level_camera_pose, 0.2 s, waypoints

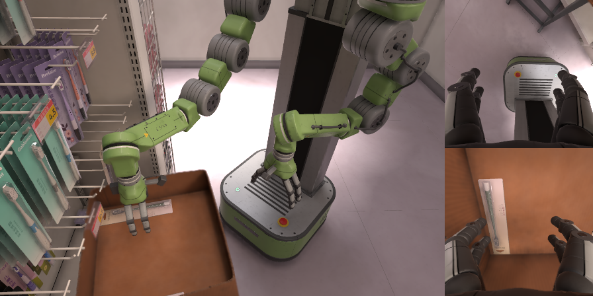R -226 722 499, 0 100 0, 23 0 -97, 109, tips 19 -62 146, 18 62 147, -18 62 147, -18 -62 147. L 184 729 599, 0 100 0, -73 0 68, 126, tips 18 74 147, 18 -74 147, -18 -74 147, -18 74 147. Camera 1320, 1 68 73, 100 -2 0
R443680375500600500523500403109t500500500i500500500m500500500r500500500 L546682400500600500427500568126t500500500i500500500m500500500r500500500

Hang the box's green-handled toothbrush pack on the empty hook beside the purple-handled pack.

R443687377500600500523500403108
